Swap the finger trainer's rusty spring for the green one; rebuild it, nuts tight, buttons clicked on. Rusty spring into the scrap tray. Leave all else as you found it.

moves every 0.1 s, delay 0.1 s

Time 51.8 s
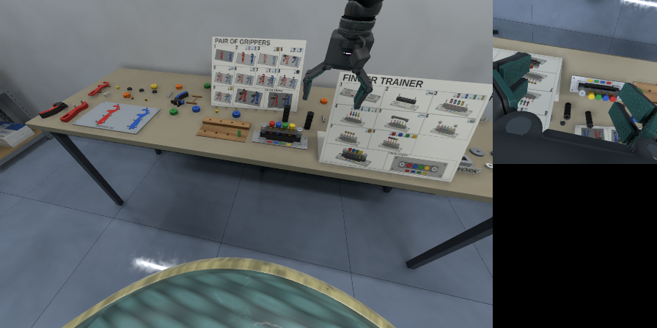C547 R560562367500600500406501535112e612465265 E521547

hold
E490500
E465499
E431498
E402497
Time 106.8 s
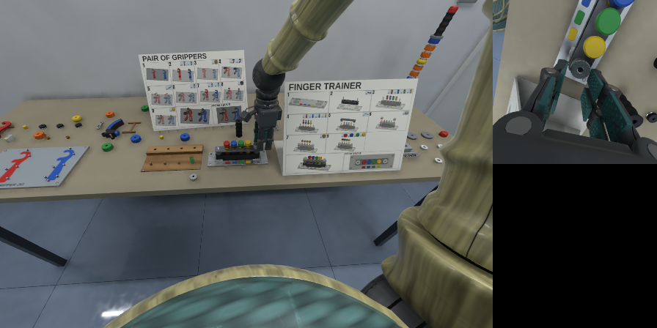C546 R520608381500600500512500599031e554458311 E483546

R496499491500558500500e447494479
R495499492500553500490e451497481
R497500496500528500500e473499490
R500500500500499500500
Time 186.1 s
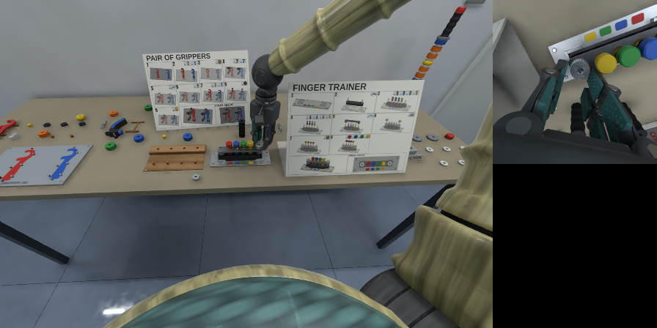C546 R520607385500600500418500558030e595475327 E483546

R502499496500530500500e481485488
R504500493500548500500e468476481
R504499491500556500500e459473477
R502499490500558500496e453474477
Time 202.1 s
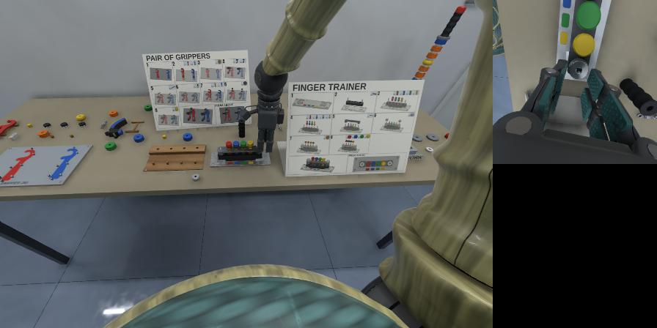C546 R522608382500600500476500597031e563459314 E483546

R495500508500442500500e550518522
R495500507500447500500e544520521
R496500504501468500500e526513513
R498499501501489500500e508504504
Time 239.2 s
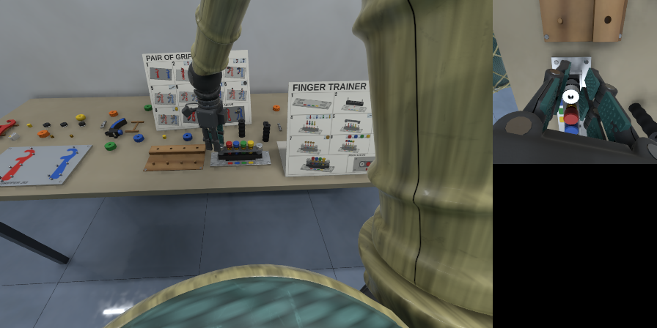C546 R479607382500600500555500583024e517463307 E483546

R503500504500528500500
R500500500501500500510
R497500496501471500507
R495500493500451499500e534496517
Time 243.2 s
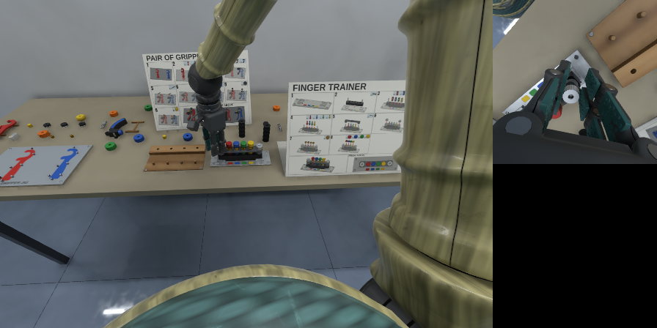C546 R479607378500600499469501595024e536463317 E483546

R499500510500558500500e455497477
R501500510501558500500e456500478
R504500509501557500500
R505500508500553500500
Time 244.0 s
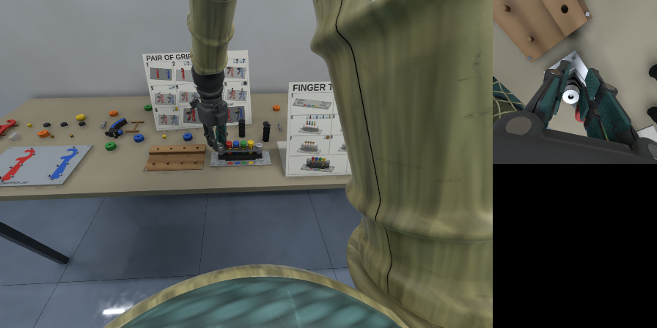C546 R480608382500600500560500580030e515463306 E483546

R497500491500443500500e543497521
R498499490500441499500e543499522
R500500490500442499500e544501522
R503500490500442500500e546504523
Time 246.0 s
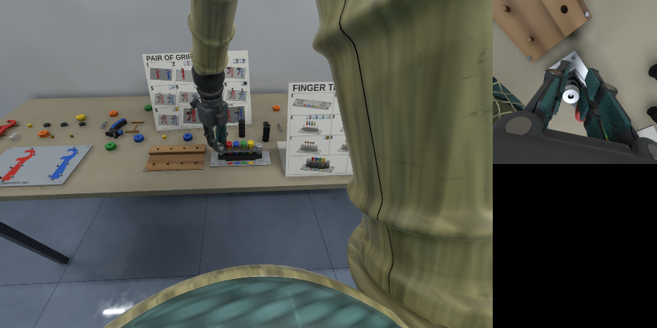C546 R480607382500600500560500580033e515463307 E483546

R497500491500443500500
R499500490500442500500e543498522
R500500489500442500500e545501523
R503500490500442500500e546504523
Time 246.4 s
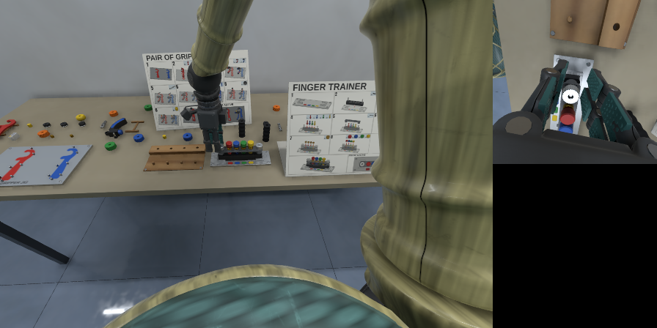C546 R479607379500600500487500599030e533462316 E483546

R505500491500442500500e547507524
R506500493500447500490e544509523
R504500496500472500500e524506513
R499500500500501500500
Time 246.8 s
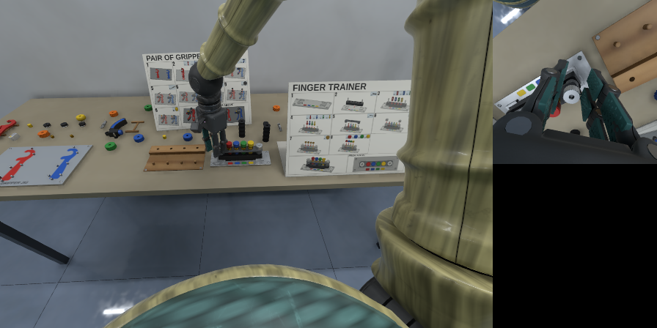C546 R481608375500600500420500560030e550465324 E483546

R495499503500528500500
R494499506500548500500e461492480
R495500509500557500500e456494478
R497500510500559500500e455496477
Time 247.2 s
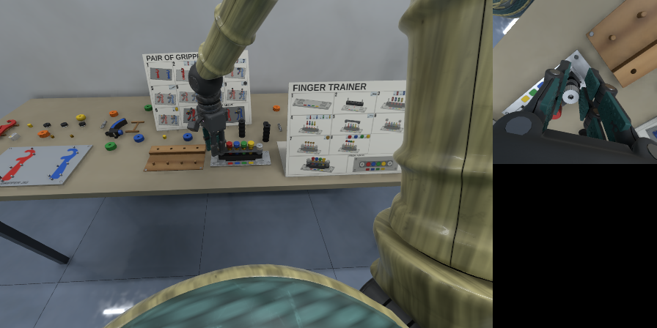C546 R479608377500600500458500591024e536463317 E483546

R499500510500558500500e455498477
R501500510500557500500e456501478
R504500509500558500500e457503478
R505500508500553500500e461504480
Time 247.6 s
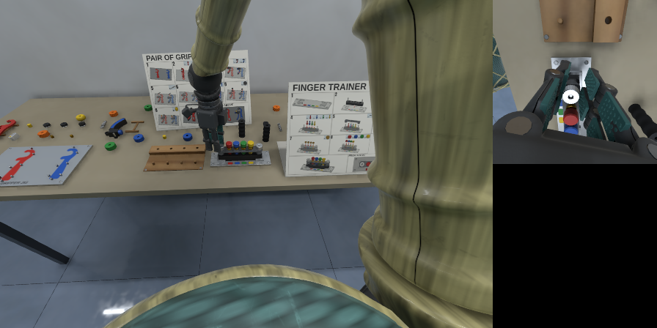C546 R479607382500600499545501589024e517463307 E483546

R503500504500529500500
R500500500501500499510
R497500496501471499507
R495500493500451500500e536496518
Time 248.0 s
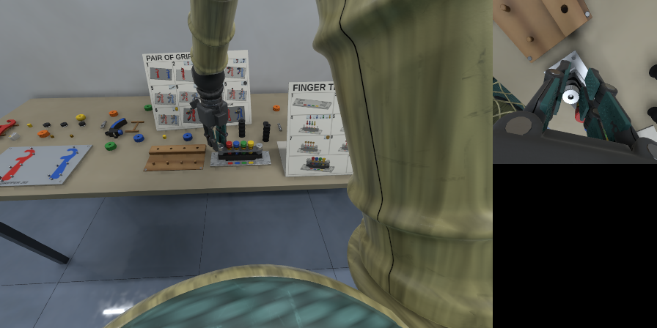C546 R480608383500600500567500574027e514463306 E483546

R497500491500443500500e544497522
R499500490500442500500e544499522
R500499489500442499500e544501523
R503500490500442499500e545504524
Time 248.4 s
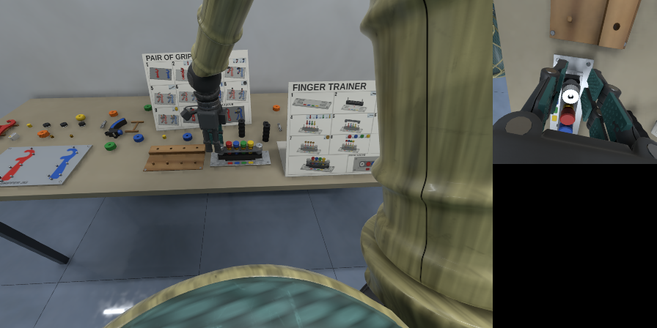C546 R479607379500600500487500599031e534462316 E483546

R505500492500442500500e547507524
R506500493500447500500e544510523
R504500495500468500500e528507514
R501500498500489500500e509503505
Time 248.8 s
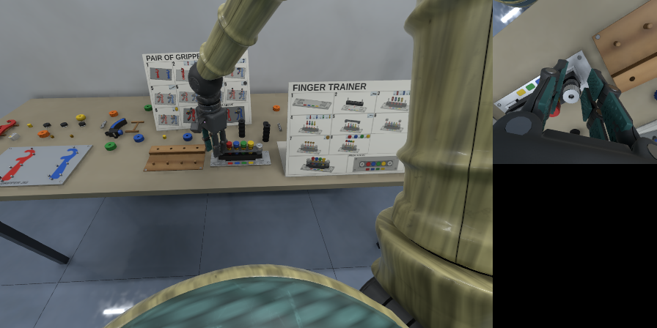C546 R481608375500600501418500557031e550465324 E483546

hold
hold
R500500501499505500490
R498500502499512500500
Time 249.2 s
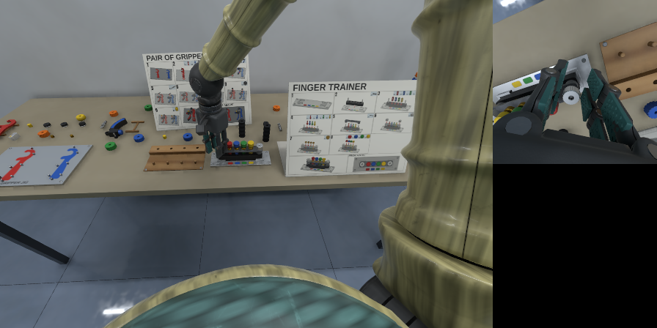C546 R481608375500600500418500558031e550466324 E483546

R496500504500530500500
R494499506500549500500e461491479
R495499508500557500500e456493477
R497500510500558500496e455495477
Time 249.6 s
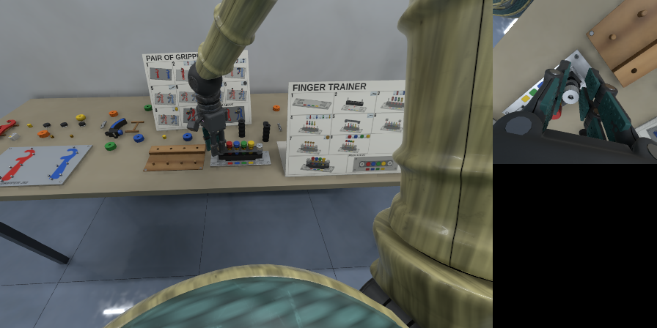C546 R479608377500600499459501591024e536463317 E483546

R499499510500558500500e456498477
R501499510501557500500e457500478
R504500509501557500500e458502478
R505500508500553500500e461504480
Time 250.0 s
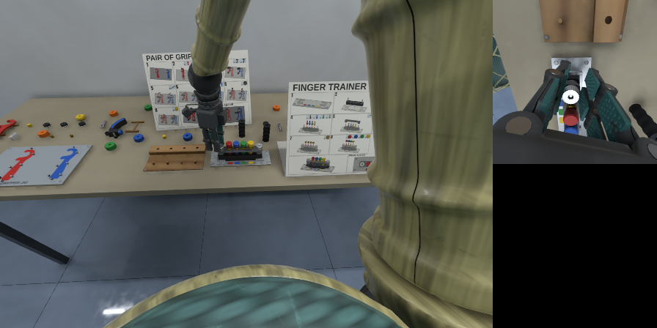C546 R479608382500600500555500584024e517463308 E483546

R503499504500529500500
R500499500501500500510
R497500496501471500507
R495500493500451499500e533496517
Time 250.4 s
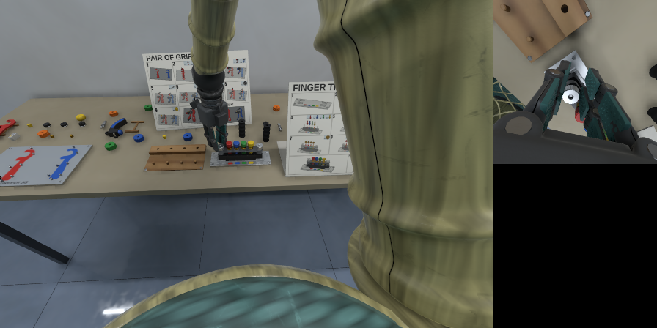C546 R480608383500600500568500574031e515463307 E483546

R497500491500443499500e541497521
R499500490500441500500e544499521
R500500489500442500500e544502522
R502500489500443500500e545504523
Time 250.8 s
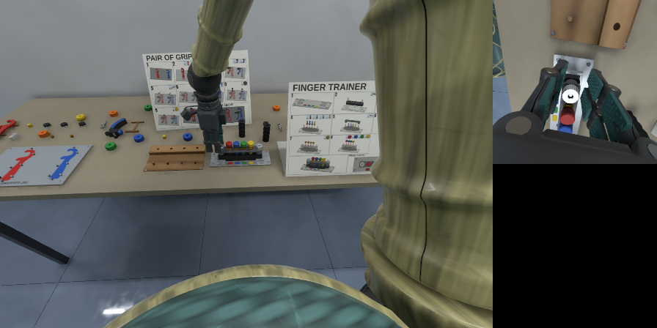C546 R479608378500600500476500597031e534462316 E483546

R505500491500443500500e547507524
R506500493500447500490e544509523
R504500496500471500500e524506513
R499500500500500500500
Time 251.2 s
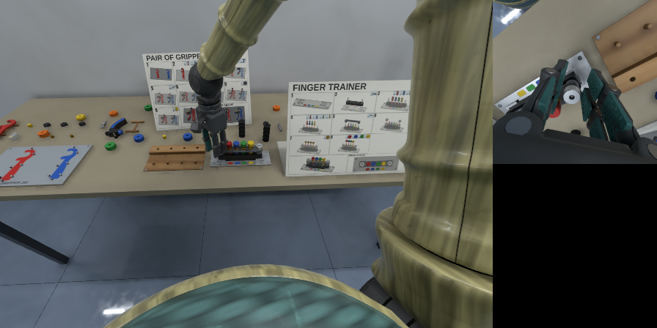C546 R480608375500600500420500560024e550465324 E483546

R495500503500529500500
R494500507500549500500e461492480
R495500509500557500496e457494478
R497500510500559500500e456496477
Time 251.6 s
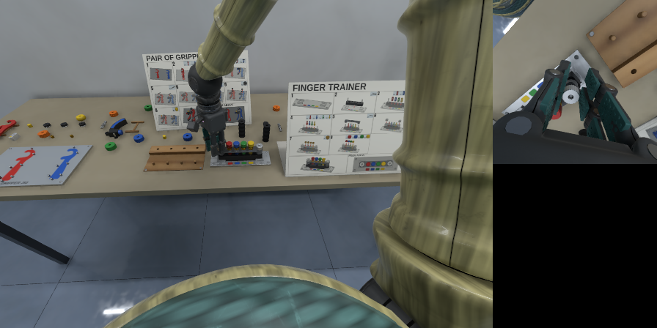C546 R479608378500600500469500595024e536463317 E483546

R499500510500559500500
R501500510500558500500
R504500509500557500500e458502478
R505499508501552500500e463503481
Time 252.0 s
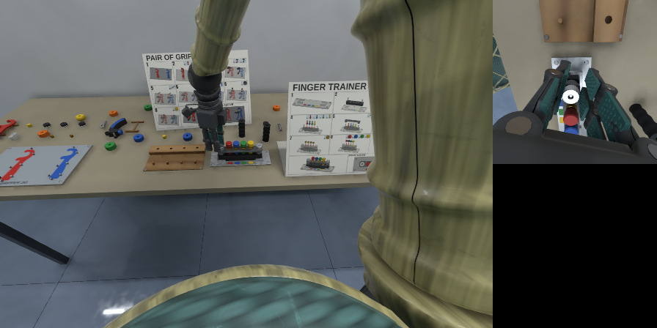C546 R479608382500600499555501583024e517463308 E483546

R503499505501529500500
R500499500501500500510
R497500496500471499506
R495500493500451499500e534497517
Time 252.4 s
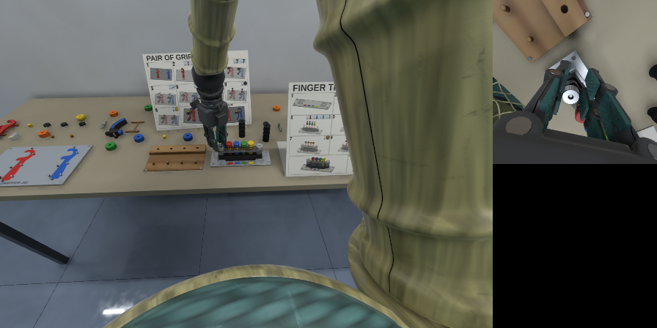C546 R480608382500600499560500580035e515463307 E483546

R496500491500443500500e543497521
R499500490500442500500e544499521
R501500489500442500500e544501522
R503500489500442500500e545504523
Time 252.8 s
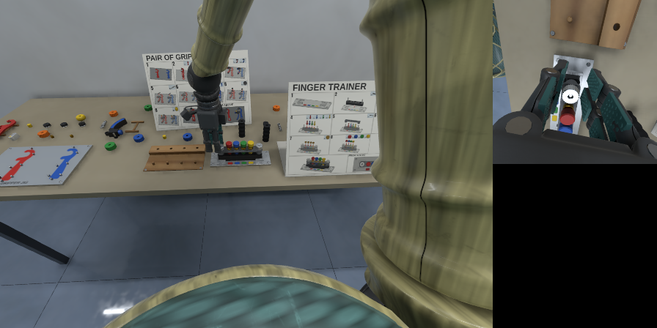C546 R479608379500600500487500599030e534462316 E483546

R505500491500442500500e547507524
R506500493500447500490e544510523
R503500496500472500500e524506513
R499500500500501500500
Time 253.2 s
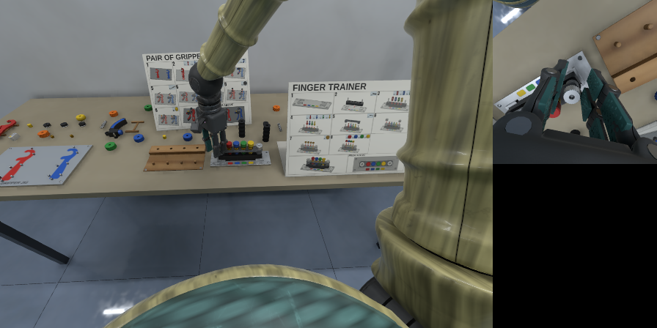C546 R480608375500600500420500560025e550465324 E483546

R495500503500529500500
R494500507500549500500e461492480
R495500509500557500500e457494478
R497500510500558500500e456496477
